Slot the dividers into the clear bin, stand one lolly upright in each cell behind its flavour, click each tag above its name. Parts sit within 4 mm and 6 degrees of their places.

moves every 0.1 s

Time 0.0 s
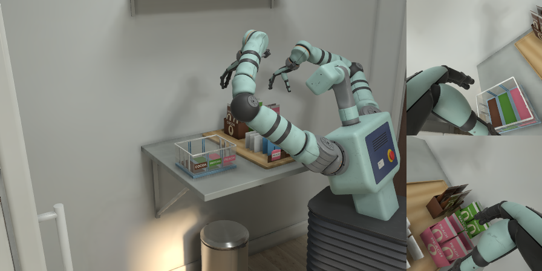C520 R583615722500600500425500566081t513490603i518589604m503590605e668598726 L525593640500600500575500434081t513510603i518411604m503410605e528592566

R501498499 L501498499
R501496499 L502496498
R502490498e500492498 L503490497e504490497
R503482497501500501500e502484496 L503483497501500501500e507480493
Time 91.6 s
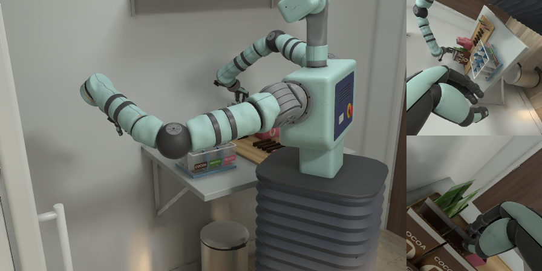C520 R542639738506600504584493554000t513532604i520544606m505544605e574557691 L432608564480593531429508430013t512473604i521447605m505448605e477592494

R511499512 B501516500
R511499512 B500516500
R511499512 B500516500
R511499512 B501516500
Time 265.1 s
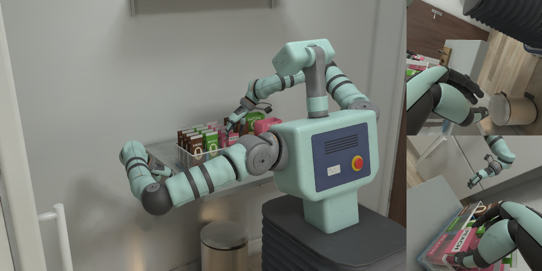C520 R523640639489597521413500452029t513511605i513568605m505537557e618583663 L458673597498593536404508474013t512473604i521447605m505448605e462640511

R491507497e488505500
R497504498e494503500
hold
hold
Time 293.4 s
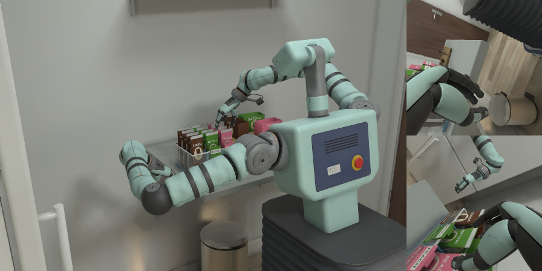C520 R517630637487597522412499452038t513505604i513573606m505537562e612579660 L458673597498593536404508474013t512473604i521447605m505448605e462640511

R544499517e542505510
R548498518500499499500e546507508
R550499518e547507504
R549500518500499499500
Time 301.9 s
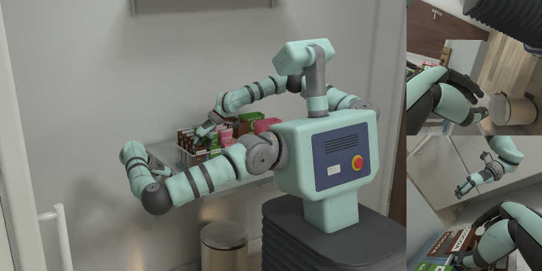C520 R492648624486596523413499450029t513512604i513569606m505537557e586590650 L458673597498593536404508474013t512473604i521447605m505448605e462640511

R502505500
R502503500
Rt500503500i500496500
R502500499t500501500i500498500
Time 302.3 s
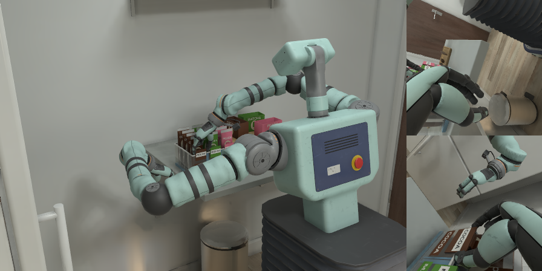C520 R492650624486596523413499450029t513512604i512569606m505537557e586591651 L458673597498593536404508474013t512473604i521447605m505448605e462640511

R502499499t500499500i500499500
Rt500498500i500501500
Rt500497500i500502500
Rt500497500i500502500
Rt500496500i500504500
Rt500496500i500502500m500500501
Rt500495500
Rt500495500
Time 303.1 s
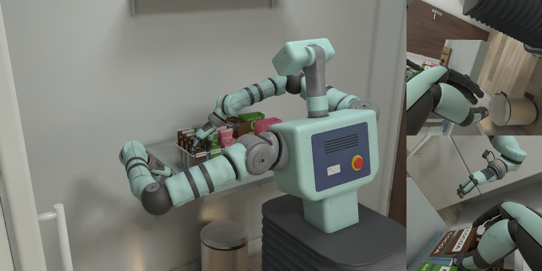C520 R492650624486596523413499450035t513508605i512574606m505537558e585591651 L458673597498593536404508474013t512473604i521447605m505448605e462640511

R502497500t500494500
R502493500
R502487500t500494500e500495498
R501486499t500495499e499492496
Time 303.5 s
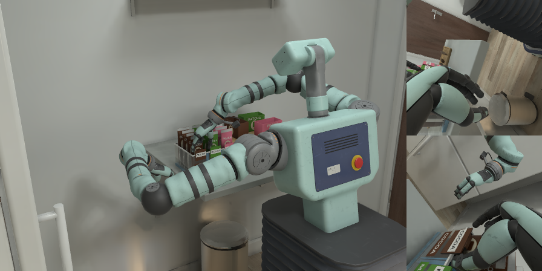C520 R492646624486596523413499450039t513504605i512574606m505537558e586590650 L458673597498593536404508474013t512473604i521447605m505448605e462640511

R498487498e495496495
R491492495t500501500m500500501
R485496493m500500503
R485500493
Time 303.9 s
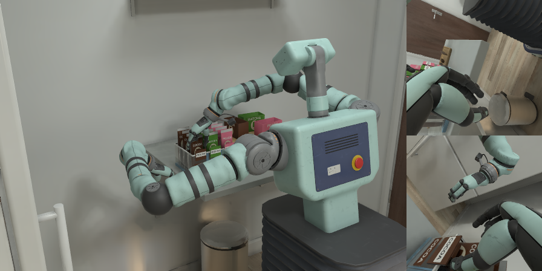C520 R488644623486596523413499450040t513503604i512574606m505537559e582589647 L458673597498593536404508474013t512473604i521447605m505448605e462640511

R487501493t499502500m500500503
R493500495
hold
hold
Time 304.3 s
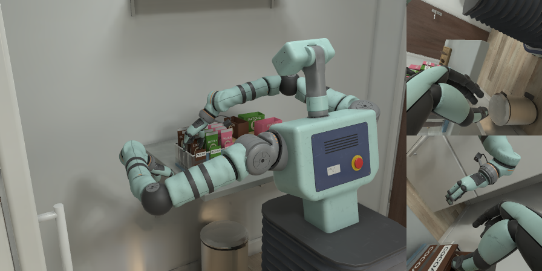C520 R484645621486596523413499450038t513505604i512574606m505537562e579591644 L458673597498593536404508474013t512473604i521447605m505448605e462640511

R502502500
R502505500
R502505499
R502504499
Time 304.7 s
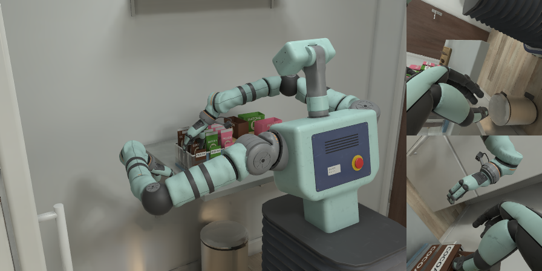C520 R484646620486596523413499450038t510505604i512574606m505537562e579592644 L458673596498593536404508474013t512473604i521447605m505448605e462640511

R502506500
R501507501t503500501
R501508502t504500501
R501509502t505500501
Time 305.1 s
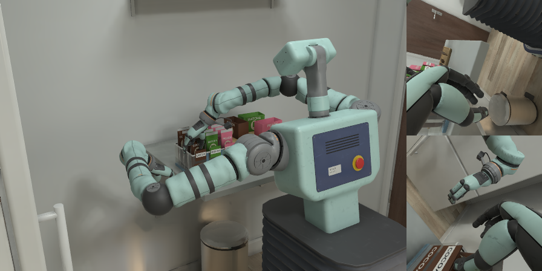C520 R484647620487596524413500451038t509505604i512574606m505537562e578592644 L458673596498593536404508474013t512473604i521447605m505448605e462640511

Rt506500501
Rt508500501
Rt509500501
Rt509500501
R501508503t510500501
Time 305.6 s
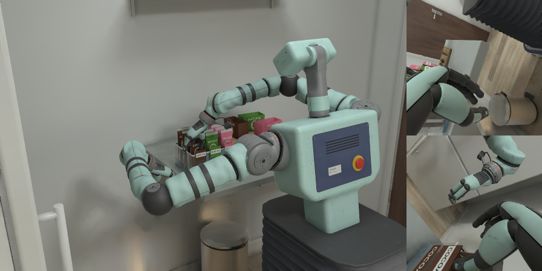C520 R484647620487596524413501451038t509505604i512574606m505537562e578592644 L458673596498593536404508474013t512473604i521447605m505448605e462640511

R501505503t510500501
R501501502t511500501
R501497502
R503494501t509500500
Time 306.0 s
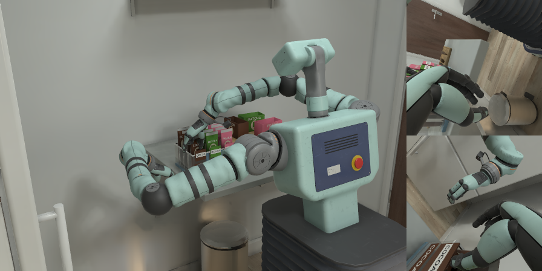C520 R484646621487596523413500450037t516505605i512574606m505537562e578592644 L458673597498593536404508474013t512473604i521447605m505448605e462640511

R509492501
R515492503t500500499
R518495505t494499500
R518499507t493499500e512496509
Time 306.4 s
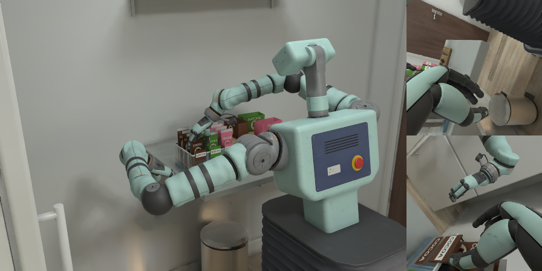C520 R490644623486596523413499450038t517505605i512574606m505537562e583589648 L458673597498593536404508474013t512473604i521447605m505448605e462640511

R513504505
R507508502
R504511500
R502511500
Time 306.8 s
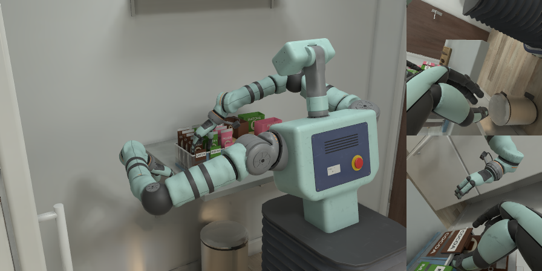C520 R492647624486596523413499450037t513506605i512574606m505537562e586590650 L458673597498593536404508474013t512473604i521447605m505448605e462640511

R502507500
hold
hold
R502499500t500499500i500499500
Rt500502500i500496500
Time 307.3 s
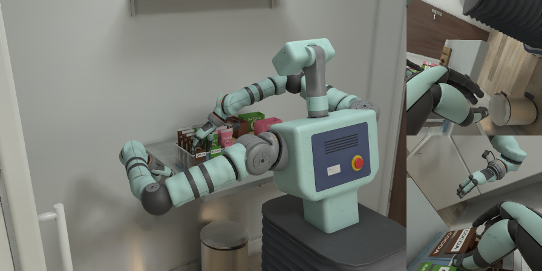C520 R492649624486596523413499450035t513508605i512573606m505537562e585591650 L458673597498593536404508474013t512473604i521447605m505448605e462640511

hold
Rt500502500
Rt500502500i500501500
Rt500502500
Rt500503500
Rt500503500
Rt500504500
hold
Rt500501500i501499500
Rt500505499i501494500m500500498
Rm500500497
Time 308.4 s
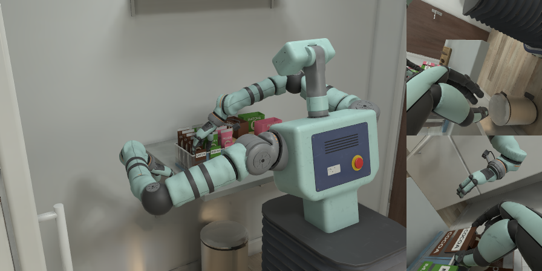C520 R492650624486596523413499450028t513513605i513570606m505537561e585591650 L458673597498593536404508474013t512473604i521447605m505448605e462640511

Rt500506499i500494500
R501498499t500506499m500500497
R502497499
R502496499m500500497
hold
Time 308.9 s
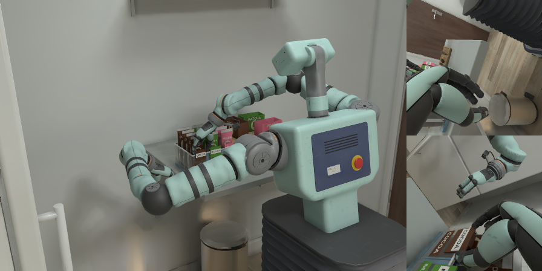C520 R492649624486596523413499450028t513513604i513570606m505537558e585591650 L458673597498593536404508474013t512473604i521447605m505448605e462640511

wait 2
R501499499
R501500499t500505500i500496500m500500499
Rt500502500i500499500
Rt500499500i500501500m500500501
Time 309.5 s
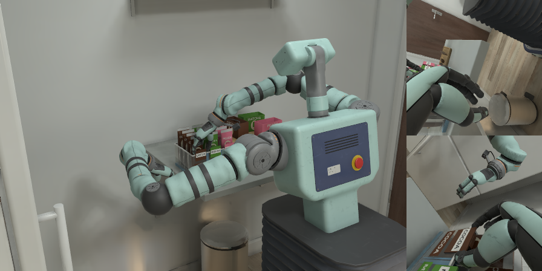C520 R492650624486596523413499450028t513513605i513570606m505537556e585591650 L458673597498593536404508474013t512473604i521447605m505448605e462640511

Rt500499500i500502500m500500501
R502499500t500498500i500502500
Rt500498500i500503500
Rt500497500i500503500
Rt500494500i500501500m500500503
Rt500495500m500500504
Rm500500504
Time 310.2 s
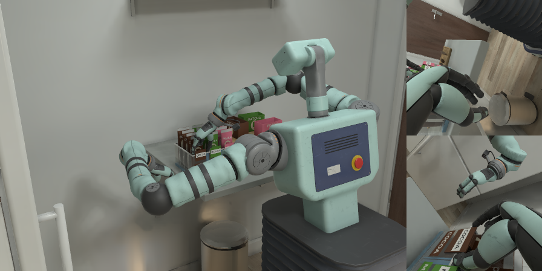C520 R492650624486596523413499450035t513508605i513574606m505537559e585591650 L458673597498593536404508474013t512473604i521447605m505448605e462640511

Rt500496500
Rt500495500
hold
R502498500t500494499
R502494499
R503487498t500490499i500503500
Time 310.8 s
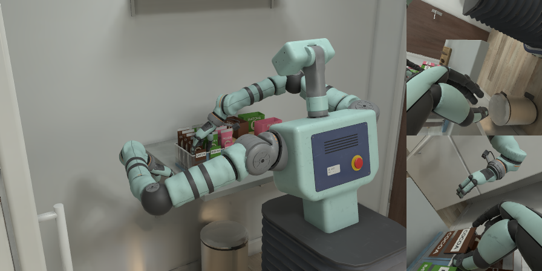C520 R492649624486596523413499450036t513507605i513574606m505537561e585590650 L458673597498593536404508474013t512473604i521447605m505448605e462640511

R505477495t500483499i500509500m500500501
R507468491499500500500t500478496i500514498
R508461486498500499500t500486497i500512498m500500501
R510458480498500498500t500497499e506475491
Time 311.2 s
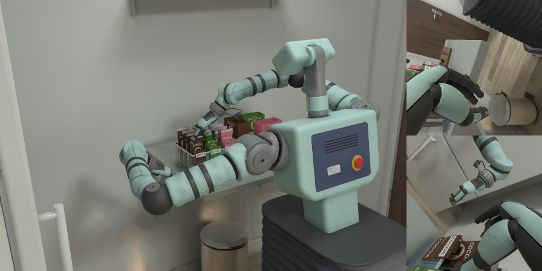C520 R494636621487597522413499450062t513487602i512586604m505537562e588584649 L458673597498593536404508474013t512473604i521447605m505448605e462640511

R514461474497500498500
R517467469497500498500t500503501
R519475466496500498500
R519484464495500498500
